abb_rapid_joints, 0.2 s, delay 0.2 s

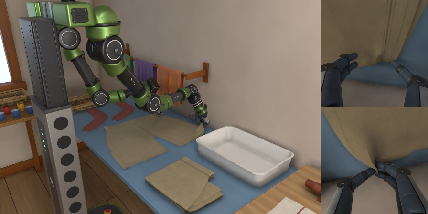R joints -10 31 59 -37 -81 -68, 718 -167 43, 34 11 -93, 0 99 12, 0, tips 0 -5 141, 12 9 144, -12 8 144. L joints -11 14 84 -38 -92 -76, 606 182 40, 26 -7 -96, 0 100 -8, 76, tips 0 47 146, 12 -46 147, -12 -46 146. Torso joints 658. Base. Camera -427 -1293 811, 54 75 -38, 80 -60 -3
T_ROB_R: MoveAbsJ [-10.1,30.9,59.3,-36.9,-80.8,-68.3], vmax, fine, tool0;
T_ROB_R: g_MoveTo 0.0;
T_ROB_R: Set_thumb [0.0,-5.4,140.6];
T_ROB_R: Set_index [11.5,8.7,144.4];
T_ROB_R: Set_middle [-11.5,7.9,143.9];
T_ROB_L: MoveAbsJ [-11.3,14.4,84.5,-37.8,-92.2,-76.4], vmax, fine, tool0;
T_ROB_L: g_MoveTo 76.4;
T_ROB_L: Set_thumb [0.0,47.4,145.5];
T_ROB_L: Set_index [11.5,-46.2,147.1];
T_ROB_L: Set_middle [-11.5,-46.1,146.4];
Set_torso [657.7];
Set_base [0.0,0.0,0.0];

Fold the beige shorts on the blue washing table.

T_ROB_R: Set_thumb [0.0,12.1,130.7];
T_ROB_R: Set_index [11.5,-7.7,136.3];
T_ROB_R: Set_middle [-11.5,-8.0,136.2];
T_ROB_L: MoveAbsJ [-11.7,15.5,82.9,-38.7,-93.4,-77.0], vmax, fine, tool0;
T_ROB_L: g_MoveTo 76.7;
T_ROB_L: Set_thumb [0.0,47.5,145.0];
T_ROB_L: Set_index [11.5,-46.3,147.0];
T_ROB_L: Set_middle [-11.5,-46.5,146.9];
Set_base [0.1,0.0,0.0];
